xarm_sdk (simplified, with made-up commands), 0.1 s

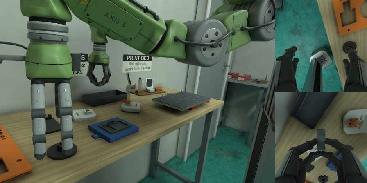R 605 27 135, 0 0 -100, -92 -39 0, 15, tips 18 -15 146, 18 16 145, -18 5 142, -18 -5 142. L 327 493 164, 0 0 -100, 82 -58 0, 126, tips 18 74 147, 18 -74 147, -18 -74 147, -18 74 147. Base. Camera 53 697 318, 44 -86 -24, -88 -47 7
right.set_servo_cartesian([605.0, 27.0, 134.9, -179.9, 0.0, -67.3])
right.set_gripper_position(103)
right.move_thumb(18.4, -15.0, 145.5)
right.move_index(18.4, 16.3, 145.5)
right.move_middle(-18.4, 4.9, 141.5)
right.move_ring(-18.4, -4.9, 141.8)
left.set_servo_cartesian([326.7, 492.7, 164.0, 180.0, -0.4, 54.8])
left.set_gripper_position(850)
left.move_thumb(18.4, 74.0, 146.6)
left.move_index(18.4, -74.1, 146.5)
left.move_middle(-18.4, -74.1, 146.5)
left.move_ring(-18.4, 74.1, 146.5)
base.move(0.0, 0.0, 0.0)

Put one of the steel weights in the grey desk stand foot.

right.set_servo_cartesian([567.5, 64.2, 124.2, -179.9, 0.0, -56.3])
right.set_gripper_position(3)
right.move_thumb(18.4, 11.3, 131.8)
right.move_index(18.4, -20.7, 124.5)
right.move_middle(-18.4, -19.6, 126.3)
right.move_ring(-18.4, 19.7, 126.5)
left.set_servo_cartesian([326.9, 492.4, 164.1, 180.0, -0.4, 54.8])
base.move(0.1, 0.1, 0.0)
